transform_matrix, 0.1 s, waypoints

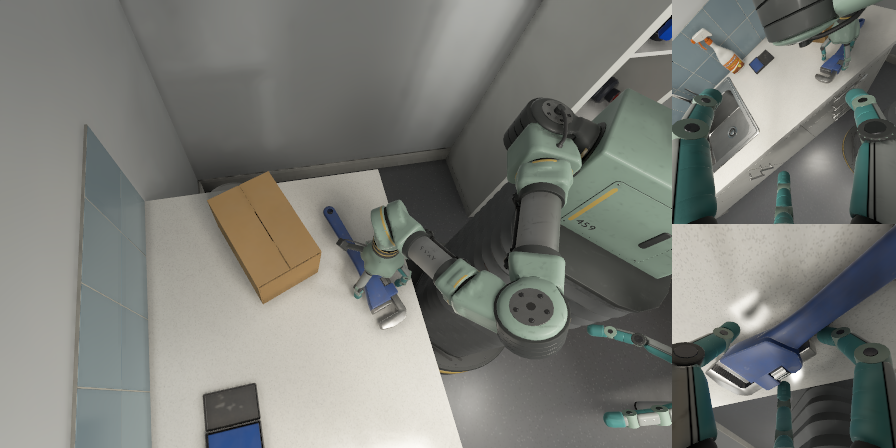R 337 -329 25, 8 11 -99, -97 22 -6, 95, tips 0 -63 147, 44 25 147, -46 27 147. L 404 39 338, 38 -66 -65, -87 -49 0, 142, tips 0 82 147, 71 -41 147, -71 -41 147. Camera 664 -339 909, -40 -15 -91, -54 84 10
right matrix: -0.210 -0.974 0.082 0.337 -0.969 0.218 0.115 -0.329 -0.129 -0.055 -0.990 0.025; gripper: 0.095; thumb: 0.000 -0.063 0.147; index: 0.044 0.025 0.147; middle: -0.046 0.027 0.147
left matrix: 0.316 -0.871 0.376 0.404 -0.564 -0.491 -0.664 0.039 0.763 -0.003 -0.646 0.338; gripper: 0.142; thumb: 0.000 0.082 0.147; index: 0.071 -0.041 0.147; middle: -0.071 -0.041 0.147

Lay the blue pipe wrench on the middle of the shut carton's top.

right matrix: -0.209 -0.974 0.090 0.337 -0.968 0.219 0.124 -0.329 -0.140 -0.061 -0.988 0.021; gripper: 0.094; thumb: 0.000 -0.064 0.147; index: 0.038 0.022 0.147; middle: -0.048 0.027 0.146
left matrix: 0.316 -0.871 0.377 0.404 -0.564 -0.492 -0.663 0.039 0.763 -0.004 -0.647 0.338
